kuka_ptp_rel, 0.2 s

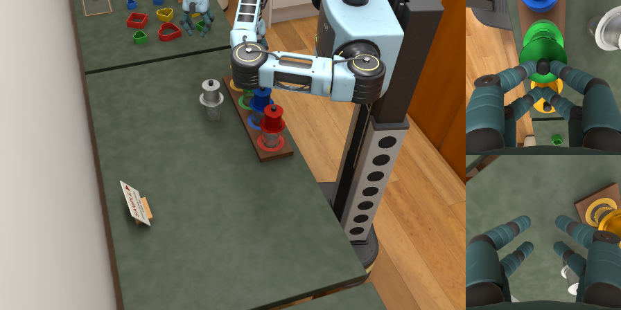R joints 101 62 -100 102 -85 89 53, 477 -300 200, 0 0 -100, -97 25 0, 27, tips 18 -22 130, 19 21 131, -19 21 131, -19 -21 131. L joints 87 -10 -84 91 -92 97 111, 307 -143 205, -1 1 -100, 99 17 0, 10, tips 19 13 130, 19 -14 130, -19 -7 130, -19 4 130. Torso joints 713. Base. Camera 424 1113 1128, -3 -67 -74, -100 5 0

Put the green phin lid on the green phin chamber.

R: PTP_REL {A1 -0.03, A2 0.11, A3 0.00, A4 -0.03, A5 -0.01, A6 -0.03, A7 -0.13}
L: PTP_REL {A1 -0.06, A2 -0.36, A3 -0.15, A4 -0.33, A5 -0.09, A6 -0.11, A7 0.03}
L: GRIP(0.0)
